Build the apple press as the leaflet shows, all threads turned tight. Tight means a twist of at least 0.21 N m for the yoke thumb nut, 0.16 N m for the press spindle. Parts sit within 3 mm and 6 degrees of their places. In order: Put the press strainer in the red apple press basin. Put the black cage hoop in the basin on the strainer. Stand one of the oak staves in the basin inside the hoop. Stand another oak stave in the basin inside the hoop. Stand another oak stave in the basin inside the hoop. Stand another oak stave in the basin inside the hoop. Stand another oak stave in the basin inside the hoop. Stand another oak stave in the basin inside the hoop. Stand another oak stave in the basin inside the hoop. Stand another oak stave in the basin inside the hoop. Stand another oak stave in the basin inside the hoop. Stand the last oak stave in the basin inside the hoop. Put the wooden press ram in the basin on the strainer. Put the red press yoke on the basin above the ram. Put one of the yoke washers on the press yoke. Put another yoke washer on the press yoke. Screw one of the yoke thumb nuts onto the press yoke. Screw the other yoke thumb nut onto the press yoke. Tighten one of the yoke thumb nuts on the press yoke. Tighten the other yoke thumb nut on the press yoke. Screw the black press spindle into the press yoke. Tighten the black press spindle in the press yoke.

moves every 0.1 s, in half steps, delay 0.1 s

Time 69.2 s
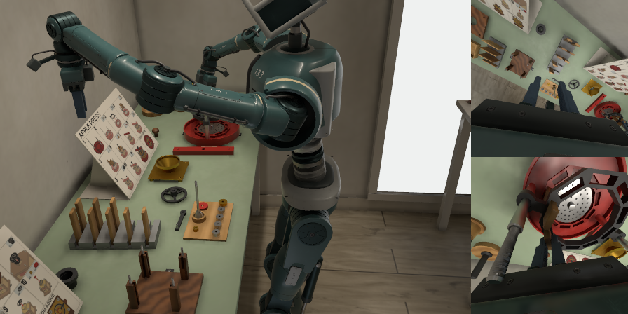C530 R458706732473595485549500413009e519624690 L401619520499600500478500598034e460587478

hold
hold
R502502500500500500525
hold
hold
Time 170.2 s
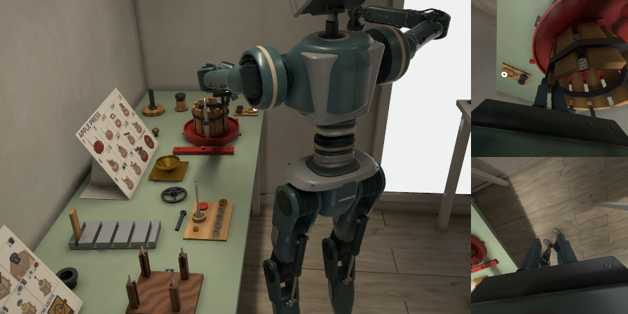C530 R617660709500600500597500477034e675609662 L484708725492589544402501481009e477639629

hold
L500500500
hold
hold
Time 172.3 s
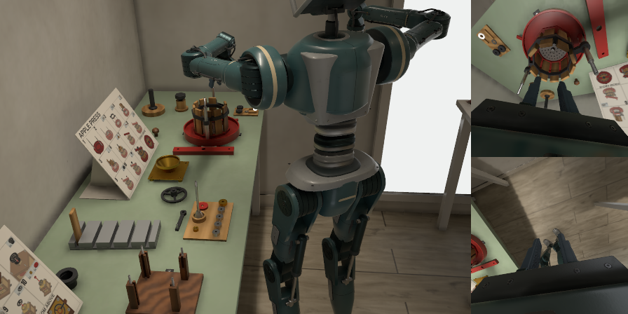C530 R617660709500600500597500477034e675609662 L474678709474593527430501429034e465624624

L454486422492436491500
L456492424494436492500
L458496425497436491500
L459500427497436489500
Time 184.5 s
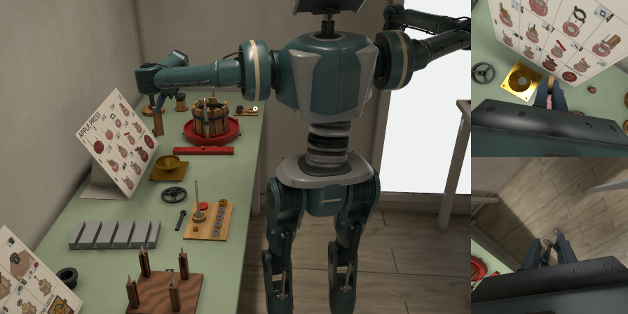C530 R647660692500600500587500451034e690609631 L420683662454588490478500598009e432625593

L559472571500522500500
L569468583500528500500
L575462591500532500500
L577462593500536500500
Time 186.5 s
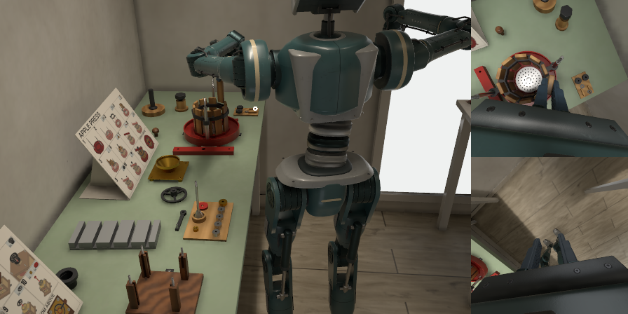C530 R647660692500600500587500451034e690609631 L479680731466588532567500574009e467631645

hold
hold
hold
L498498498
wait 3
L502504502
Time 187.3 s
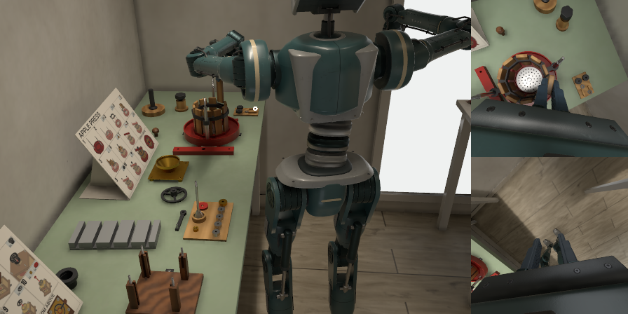C530 R647660692500600500587500451034e690609631 L479680731466588532567500574009e467631645

L502508502
L500512500
L500510500500498502500
L500510500
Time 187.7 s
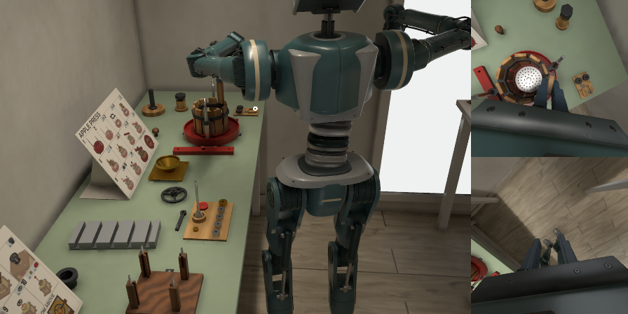C530 R647660692500600500587500451034e690609631 L479682731465588532567500574009e467631645

L500510500
L500512500
L500510500
L500506500
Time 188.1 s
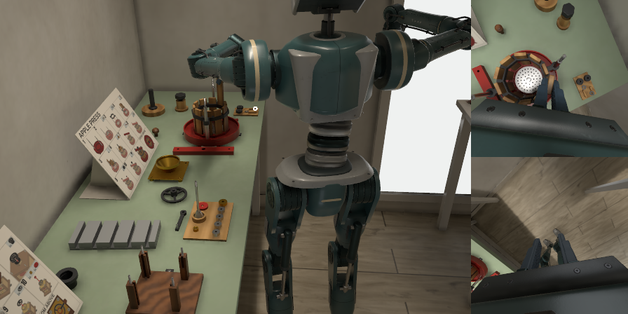C530 R647660692500600500587500451034e690609631 L479684732465588531567500574009e468632645

hold
hold
L500522498
L500544498
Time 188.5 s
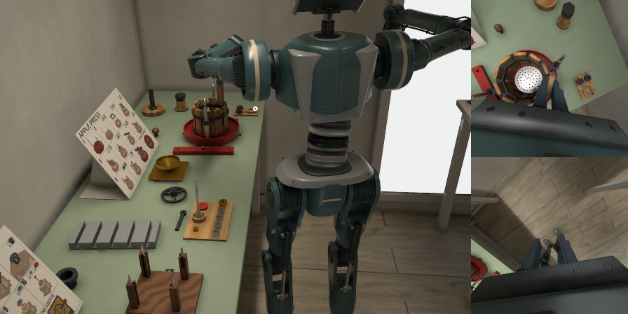C530 R647660692500600500587500451034e690609631 L479685732465588532567500574009e468633645

L500554500
L500552500
L500552500
L500550500
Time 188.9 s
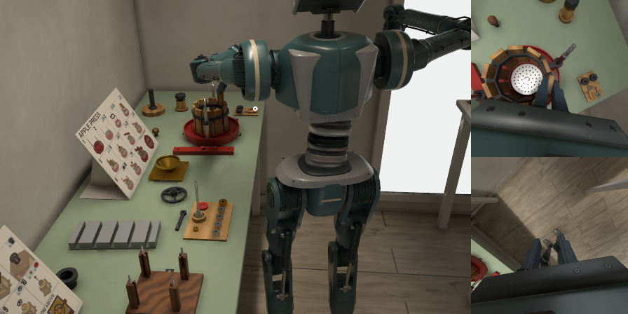C530 R647660692500600500587500451034e690609631 L479696731465588531567500574009e469637645

L500538500
L500528498
L500520500
L498516500
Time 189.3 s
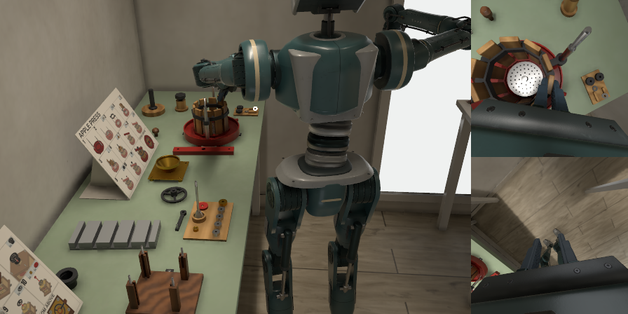C530 R647660692500600500587500451034e690609631 L479704731465588532567500574009e471641645

L500516500
L500516498
hold
hold
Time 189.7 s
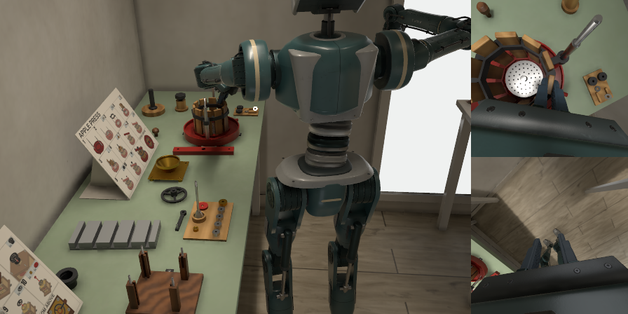C530 R647660692500600500587500451034e690609631 L479707731465588532567500574009e473642645

L498500500
hold
L500500500500498500540
L500500500502500500540
L500500500502500500537
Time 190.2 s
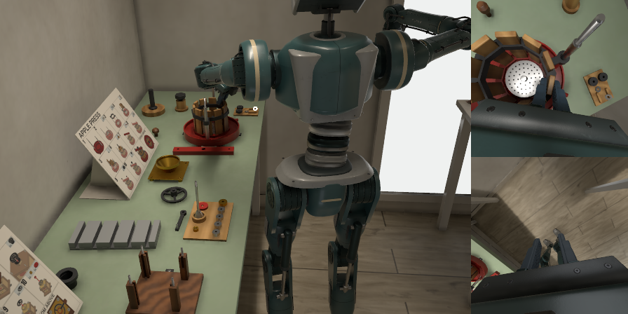C530 R647660692500600500587500451034e690609631 L479707731465588531566500575018e473642645

L500500500500500500500
hold
hold
hold
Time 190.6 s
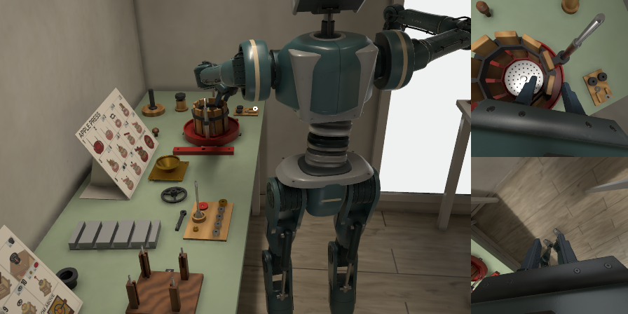C530 R647660692500600500587500451034e690609631 L479707731465588532567500574050e473642645

hold
L500494500
L500470500
L494442494500498500500
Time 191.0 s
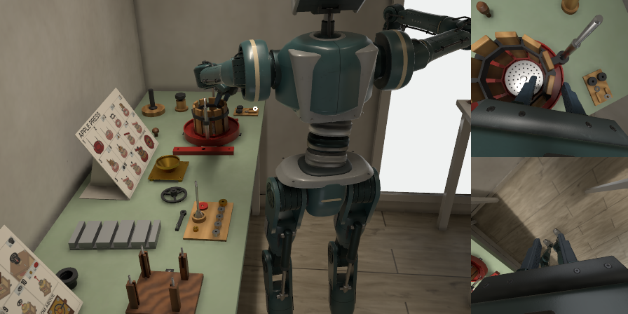C530 R647660692500600500587500451034e690609631 L479706731465588532567500574050e472642645

L472434472498490498500
L449440445496482494500
L427462425494476492500
L415482413494470490500
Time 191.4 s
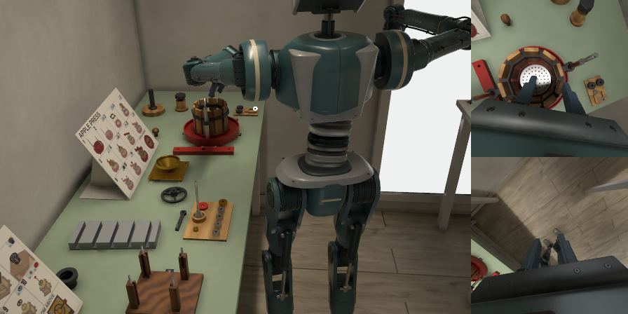C530 R647660692500600500587500451034e690609631 L472693723464589527560499580050e463637641

L413494407492466490500
L413496407492464488500
L413496409494464488500
L413496409494464488500
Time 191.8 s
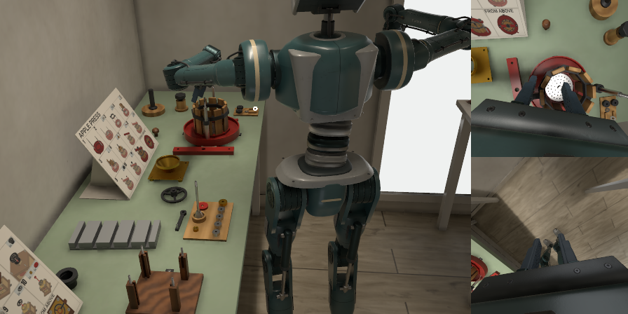C530 R647660692500600500587500451034e690609631 L451691702467594513535499594050e445635623

L415494409496466488500
L415494411496468488500
L421494417498470490500
L429496425498476492500
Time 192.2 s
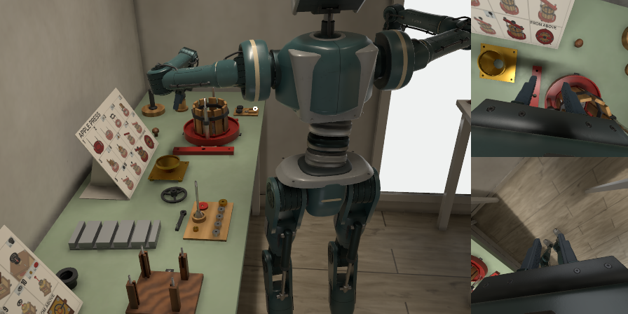C530 R647660692500600500587500451034e690609631 L435690685473596504514499599050e438632610

L445496441498484494500
L460498460498490496500
L478498480500494498500
hold
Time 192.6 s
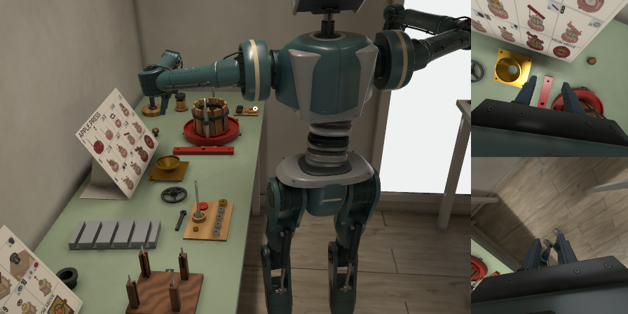C530 R647660692500600500587500451034e690609631 L424689674476597501503500600050e433629599

hold
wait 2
B501500500
B509499495
B524497486
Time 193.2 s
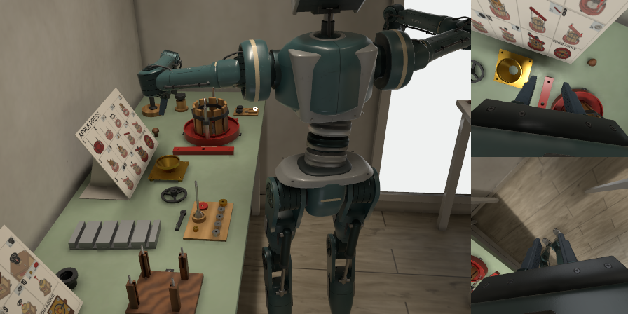C530 R647660692500600500587500451034e690609631 L423689674476597501502500600050e433628598

B539495477
B549493472
B552493471
L500500498 B547493474
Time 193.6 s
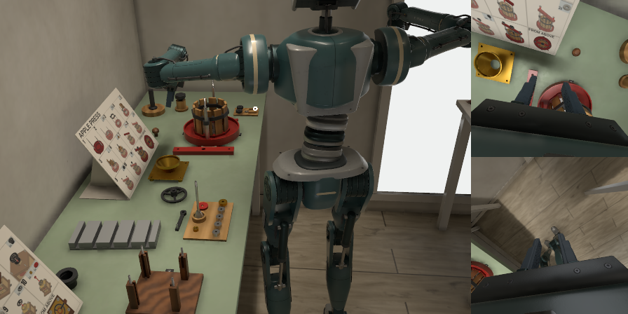C530 R654660701500600500584500446034e693609638 L430689696476597502508500600050e435628620

B535495480
B518498489
B507500496
B508500499
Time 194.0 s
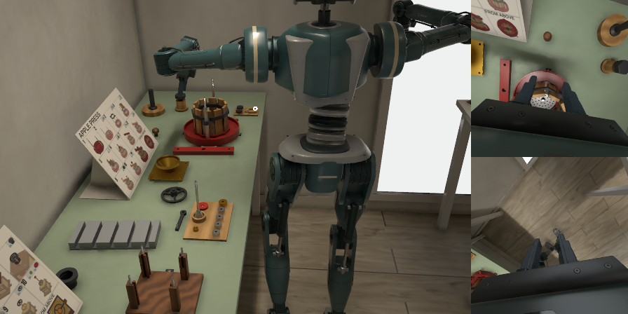C530 R662661712500600500581500441034e697609646 L438690721476597503514500599050e438628644

B519500497
B532500494
B542500492
B550500490
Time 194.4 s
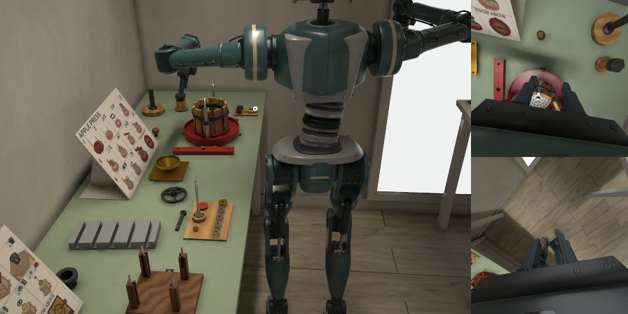C530 R663660718500600500580500440034e698609652 L439689729476597504515499599050e438628653

B557500489
B562499488
B566499488
B568500487
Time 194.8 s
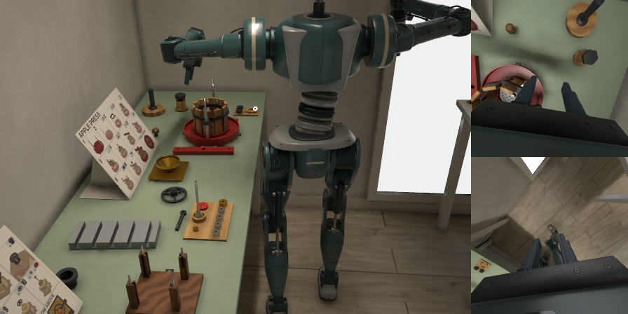C530 R666660738500600500578500438034e699609672 L443689756477597505518500598050e440628680

B568500487
B567499487
B564499488
B559500488
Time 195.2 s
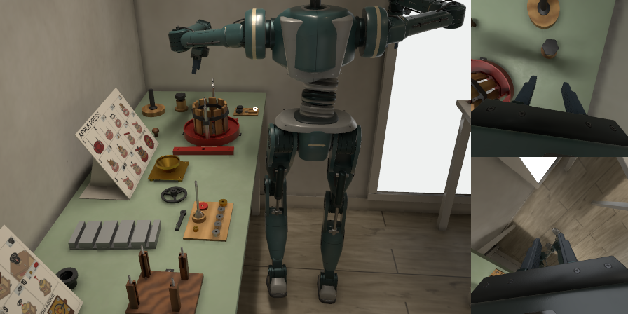C530 R673660767500600500576500435034e703609701 L450690795477597506523500597050e444628723

B552500490
B545500491
B536500493
B526500495
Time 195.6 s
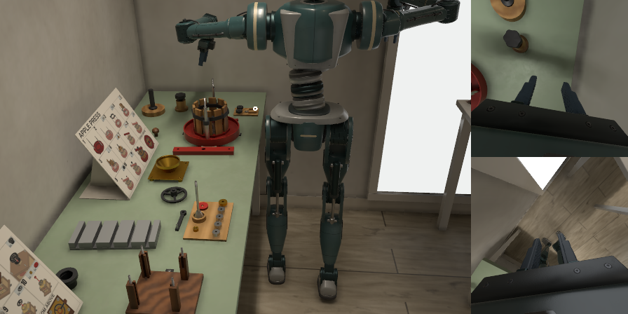C530 R677660784500600500574500433034e705609715 L455690818477597506525500597050e447628742

B516500497
hold
hold
hold
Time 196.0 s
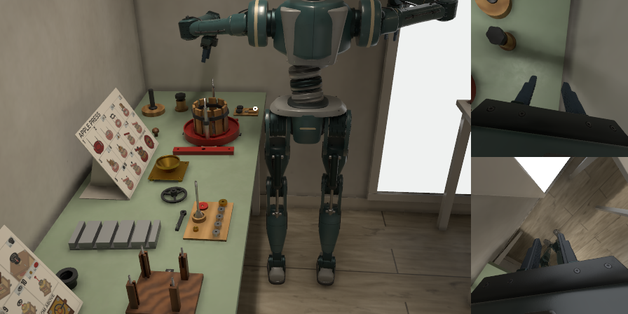C530 R679660791500600500573500432034e706609721 L457690827477597506526500596050e448628751

hold
hold
hold
hold
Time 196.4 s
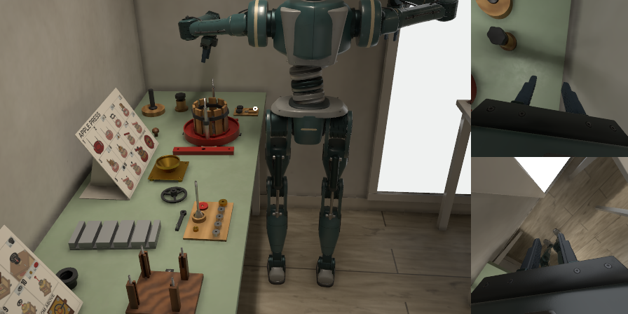C530 R679660790500600500573500432034e706609721 L457689826477597507526500596050e448628750

L495500497
L475502483500496498500
L451502466499490496500
L425502452499482494500
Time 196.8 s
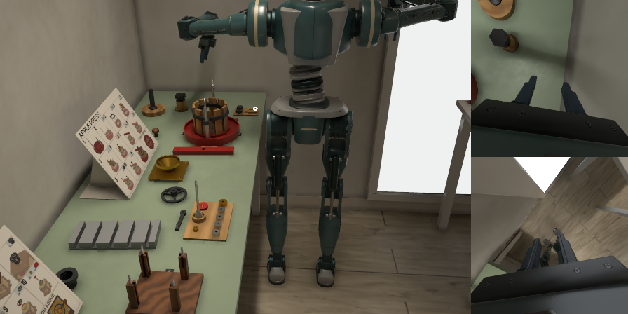C530 R679660790500600500573500432034e706609721 L452690823478597505523500597050e446627747

L410504441498476492500
L403504437500472490500
L400504435499468488500
L400506435499466488500
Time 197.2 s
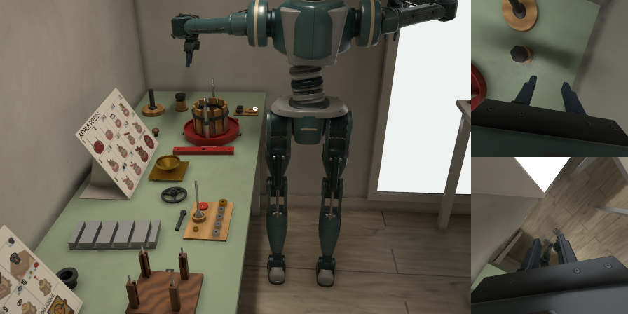C530 R679660790500600500573500432034e706609721 L434690811483599502506499600050e443622738

L400508435499466488500
L400508435501468487500
L399508436502468489500
L399512436502470489500
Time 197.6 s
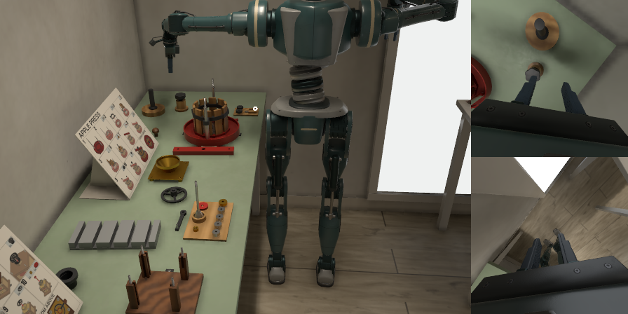C530 R679660790500600500573500432034e706609721 L413692797493600499481500598050e441617730

L403518439502472491500
L416530448503476493500
L433542458503482495500
L462550476
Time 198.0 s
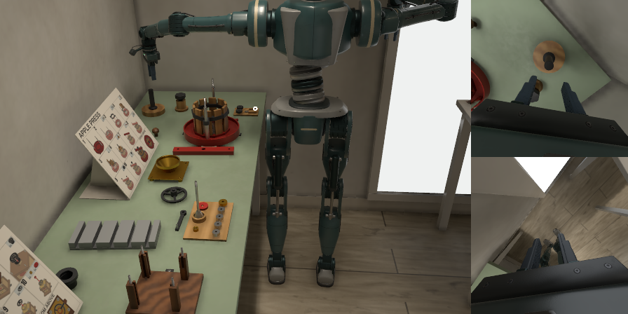C530 R679660790500600500573500432034e706609721 L393697785500600500462500593050e441619730

L486546493500498500500
L500528500
hold
hold
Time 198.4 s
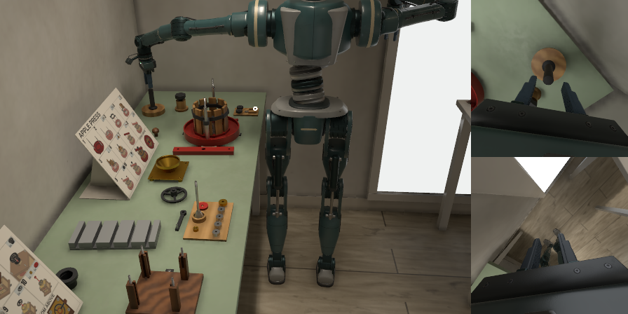C530 R679660790500600500573500432034e706609721 L390705783500600500460500592050e442624735

L500500500
hold
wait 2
L504520499
L506538501
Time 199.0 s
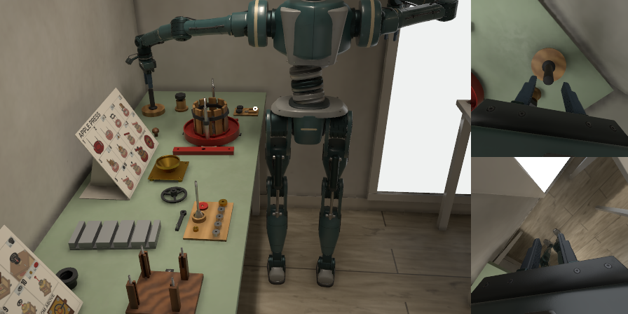C530 R679660790500600500573500432034e706609721 L390705783500600500460500592050e442624735

L506544501
L502540501
L500530500
L500520500
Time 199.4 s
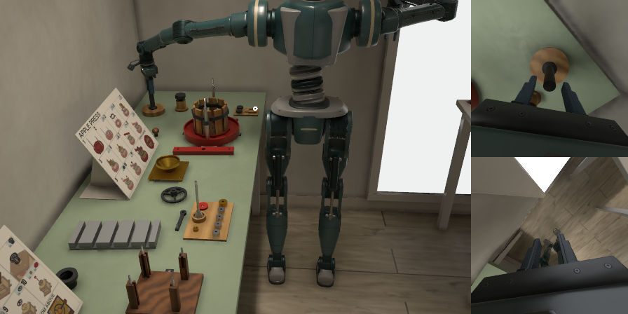C530 R679660790500600500573500432034e706609721 L391713783500600500460500592050e443628737

L500510500
L500504500
hold
hold
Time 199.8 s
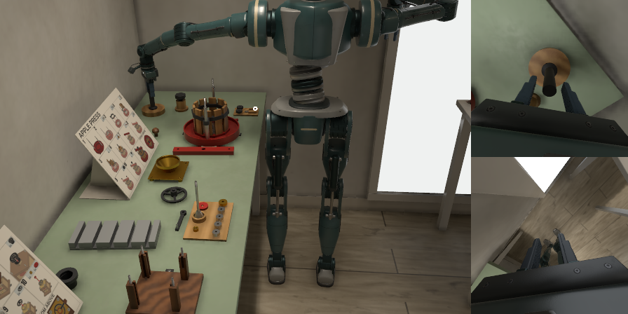C530 R679660790500600500573500432034e706609721 L391716783500600500460500592050e444631739

L500500500500500500460
L500500500500500500460
L500500500500500500460
L500500500500500500462
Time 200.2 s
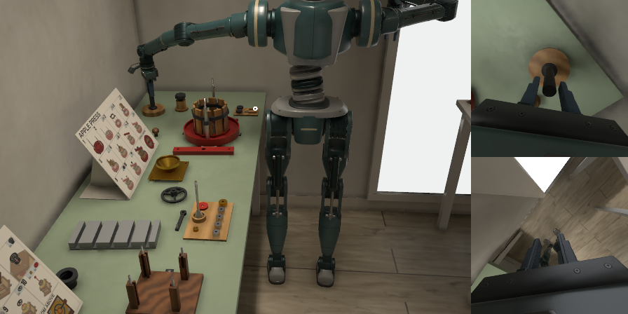C530 R679660790500600500573500432034e706609721 L391716783500600500460500592034e444631739

hold
hold
L500494500
L500470500500502500500
L500438500500504500500
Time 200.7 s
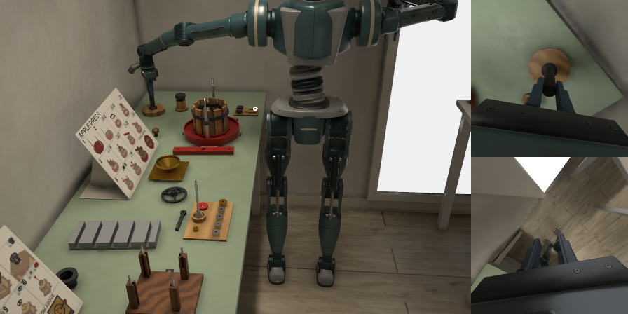C530 R679660790500600500573500432034e706609721 L391716783500600500461500592024e443629738

L500406498500510500500
L500384500502516500500
L500376500502520500500
L507378503502522500500
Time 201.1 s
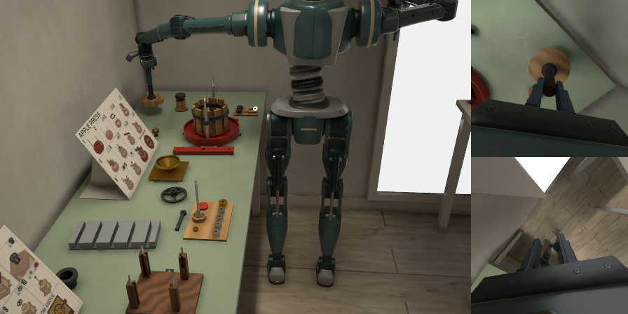C530 R679660790500600500573500432034e706609721 L391699783500600499467501594024e441620732

L525386509500524500500
L545394516500524500500
L570416529502526500500e497482470
L591440536502528500500
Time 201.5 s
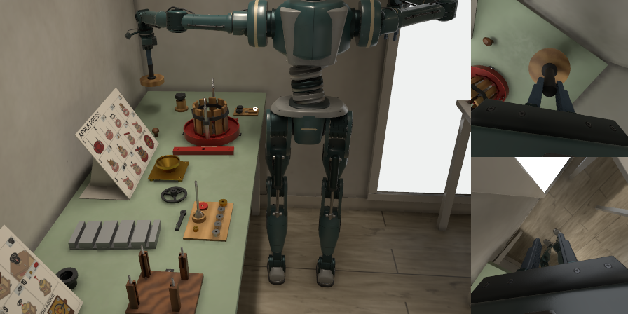C530 R679660790500600500573500432034e706609721 L396674785500600499484501599024e440612724

L605460543500528500500
L609470542500528500500
L611474544500528498500
L611474544500528498500
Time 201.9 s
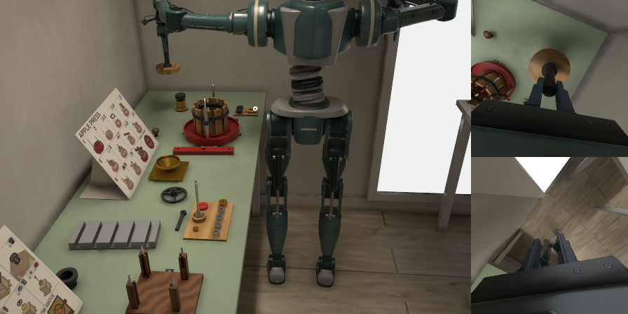C530 R679660790500600500573500432034e706609721 L417664793499600499505501600024e440611721

L611474546502526500500
L609474546502526500500
L609474544500524498500
L609474542500522498500
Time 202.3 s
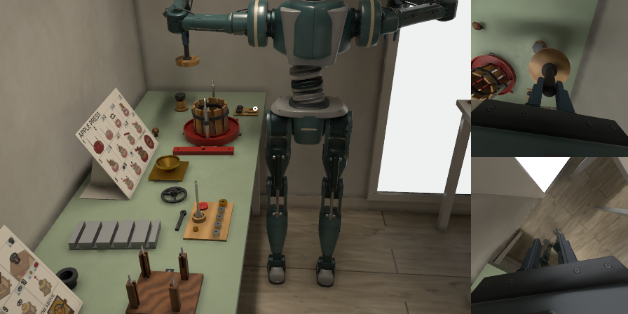C530 R679660790500600500573500432034e706609721 L441659803499600500525500597024e440614728

L602476540502520500500
L591478536502516500500e518520559
L570482529500512500500e518512551
L550486521500508500500
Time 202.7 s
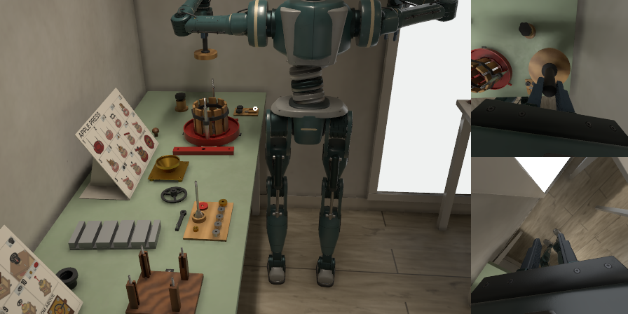C530 R679660790500600500573500432034e706609721 L462655811500600500538500592024e444620741

L527492510
hold
hold
hold
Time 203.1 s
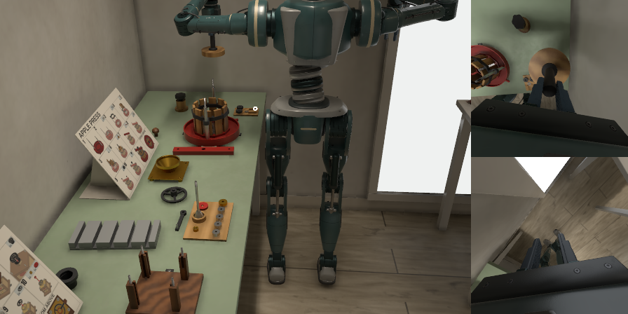C530 R679660790500600500573500432034e706609721 L469653814500600500542500591024e446621747

L500496500 B499500501
B495498511
B488494528
B481490545
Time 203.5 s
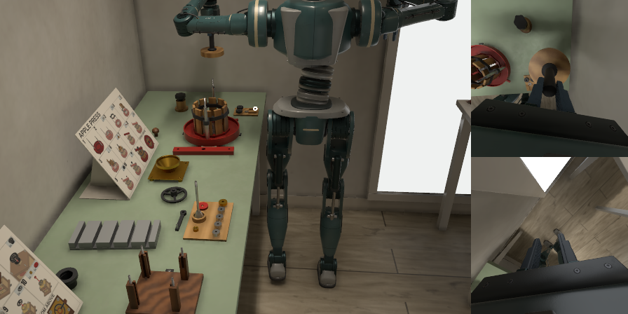C530 R677660792500600500575500433034e706609722 L467653811500600500540501592024e445621745

B477487555
B477487557
B480489550
B486493534
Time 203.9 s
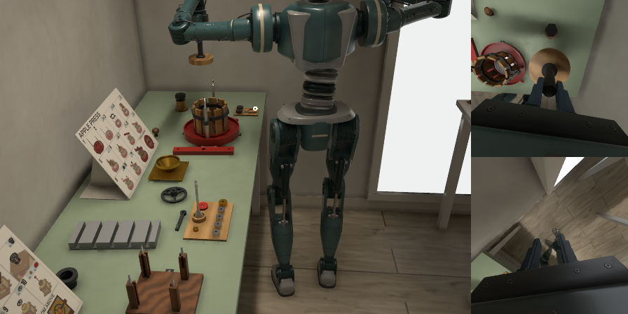C530 R665660797500600500584500446034e705609732 L454653782500600500525500597024e444621716

B493497515
B496500508
B493500516
B486500530
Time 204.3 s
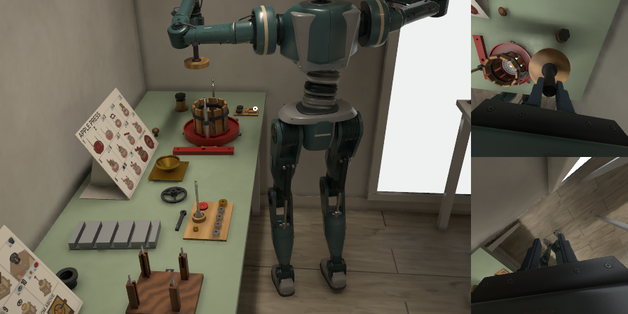C530 R661660798500600500587500451034e703609736 L451653773500600500519500598024e444621702

B479499543
B474499553
B470498562
B466498569
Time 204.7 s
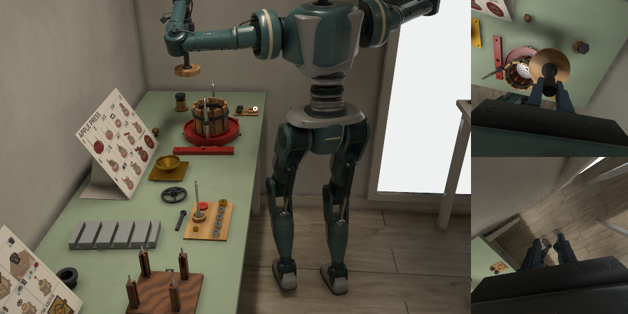C530 R646660799500600500593500463034e697609743 L442653745500600500506500600024e444621678

B464497574
B463497576
B463497577
B463498575
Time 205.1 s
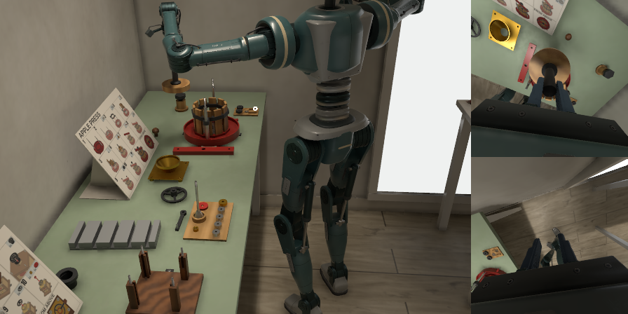C530 R619660795500600500599500487034e682609754 L435653692500600500481500598024e455621624

B465498572
B468498566
B472498558
B477498548
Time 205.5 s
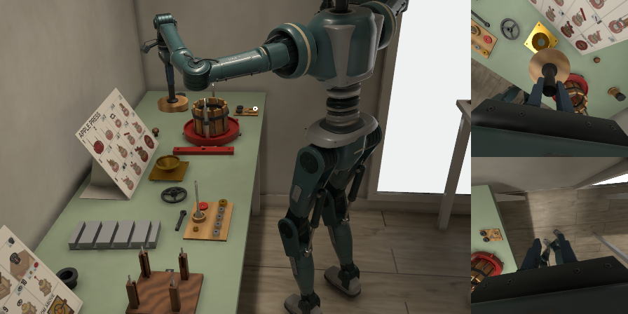C530 R601660788500600500600500505034e671609759 L438653653500600500463500593024e468621594

B483499537
B488500525
B494500512
hold
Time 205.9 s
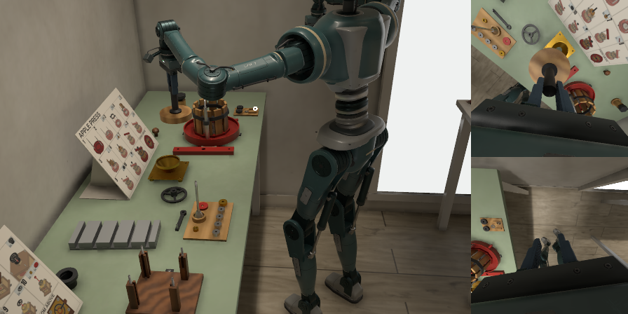C530 R591660783500600500599500515034e663609761 L443653633500600500454500589024e481621573

hold
hold
hold
hold
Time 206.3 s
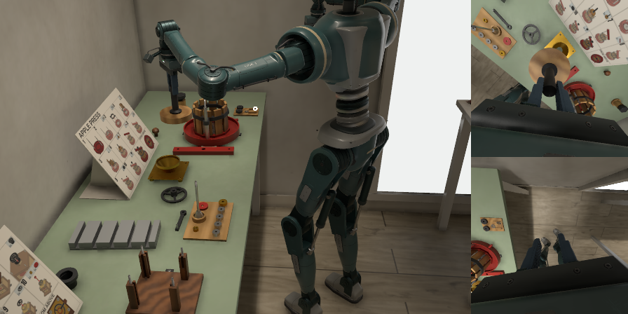C530 R591660783500600500599500515034e663609761 L443653633500600500454500589024e482621573

hold
hold
L502466504500502500500
L504438511500506500500
Re500502500 L511428534500510500500e481476536
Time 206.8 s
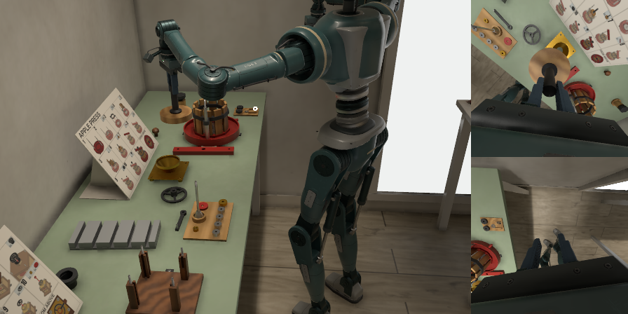C530 R591660783500600500599500515034e663609761 L443651633500600499455501589024e481621574

Re500504500 L518434555500510500500e479456542
Re500504500 L522448579502512501500e480448551
L528472599502516501500e481452559
L533490613500518500500e482452570
